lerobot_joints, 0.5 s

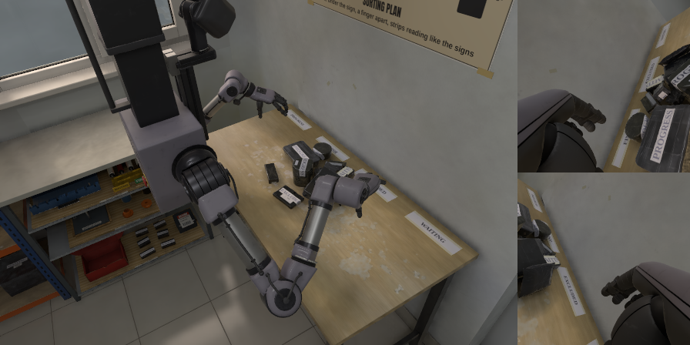R joints 8 44 131 53 -72 -9, 499 -310 225, 31 2 -95, 75 61 26, 96, tips 15 -12 123, 26 105 124, 5 106 125, -16 106 122, -40 102 103. L joints 12 35 127 51 -79 -16, 513 299 216, 30 -2 -95, -72 65 -24, 96, tips 15 12 123, 26 -105 124, 5 -106 125, -16 -106 122, -40 -102 103. Torso joints 390. Base. Camera -110 -904 1075, 30 69 -66, 88 -47 -9
{"right_j1.pos": 7.7, "right_j2.pos": 43.6, "right_j3.pos": 130.9, "right_j4.pos": 52.6, "right_j5.pos": -72.2, "right_j6.pos": -8.6, "right_grip.pos": 100, "right_thumb_x.pos": 15.0, "right_thumb_y.pos": -12.1, "right_thumb_z.pos": 123.0, "right_index_x.pos": 25.9, "right_index_y.pos": 105.5, "right_index_z.pos": 124.4, "right_middle_x.pos": 5.0, "right_middle_y.pos": 106.4, "right_middle_z.pos": 125.3, "right_ring_x.pos": -16.1, "right_ring_y.pos": 106.2, "right_ring_z.pos": 121.7, "right_little_x.pos": -39.7, "right_little_y.pos": 102.0, "right_little_z.pos": 103.2, "left_j1.pos": 12.4, "left_j2.pos": 35.4, "left_j3.pos": 127.5, "left_j4.pos": 51.1, "left_j5.pos": -79.2, "left_j6.pos": -15.6, "left_grip.pos": 100, "left_thumb_x.pos": 15.0, "left_thumb_y.pos": 12.0, "left_thumb_z.pos": 123.1, "left_index_x.pos": 25.9, "left_index_y.pos": -105.5, "left_index_z.pos": 124.4, "left_middle_x.pos": 5.0, "left_middle_y.pos": -106.2, "left_middle_z.pos": 125.3, "left_ring_x.pos": -16.1, "left_ring_y.pos": -106.4, "left_ring_z.pos": 121.7, "left_little_x.pos": -39.7, "left_little_y.pos": -102.1, "left_little_z.pos": 103.2, "t1.pos": 390.2, "forward.pos": 0.0, "left.pos": 0.0, "turn_left.pos": 0.0}

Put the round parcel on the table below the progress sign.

{"right_j1.pos": 7.7, "right_j2.pos": 43.6, "right_j3.pos": 130.9, "right_j4.pos": 52.7, "right_j5.pos": -72.1, "right_j6.pos": -8.6, "right_grip.pos": 100, "right_thumb_x.pos": 15.0, "right_thumb_y.pos": -12.0, "right_thumb_z.pos": 123.1, "right_index_x.pos": 25.9, "right_index_y.pos": 105.4, "right_index_z.pos": 124.4, "right_middle_x.pos": 5.0, "right_middle_y.pos": 106.3, "right_middle_z.pos": 125.3, "right_ring_x.pos": -16.1, "right_ring_y.pos": 106.2, "right_ring_z.pos": 121.8, "right_little_x.pos": -39.7, "right_little_y.pos": 102.0, "right_little_z.pos": 103.2, "left_j1.pos": 29.4, "left_j2.pos": 7.6, "left_j3.pos": 103.4, "left_j4.pos": 36.3, "left_j5.pos": -95.0, "left_j6.pos": -45.4, "left_grip.pos": 100, "left_thumb_x.pos": 15.0, "left_thumb_y.pos": 11.9, "left_thumb_z.pos": 123.1, "left_index_x.pos": 25.9, "left_index_y.pos": -105.4, "left_index_z.pos": 124.4, "left_middle_x.pos": 5.0, "left_middle_y.pos": -106.2, "left_middle_z.pos": 125.3, "left_ring_x.pos": -16.1, "left_ring_y.pos": -106.4, "left_ring_z.pos": 121.7, "left_little_x.pos": -39.7, "left_little_y.pos": -102.0, "left_little_z.pos": 103.2, "t1.pos": 390.2, "forward.pos": -0.1, "left.pos": -0.1, "turn_left.pos": 0.0}
